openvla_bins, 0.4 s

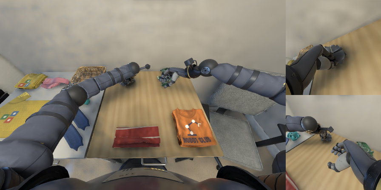R 121 -70 573, -56 64 52, -33 -75 58, 36, tips 15 21 124, 21 73 125, 4 72 125, -13 73 122, -27 75 109. L -90 -116 769, -4 58 81, 39 76 -52, 0, tips 14 -43 125, 22 -52 126, 4 -50 125, -13 -47 122, -28 -49 110. Base. Head 0 52. Camera 1407, 0 -61 -79

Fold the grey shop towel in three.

124 127 124 122 116 137 96 128 128 128 128 128 128 128 128 128 128 128 128 128 128 128 122 103 96 142 138 144 0 128 128 128 128 128 128 128 128 128 128 128 128 128 128 128 128 128 128 128 128
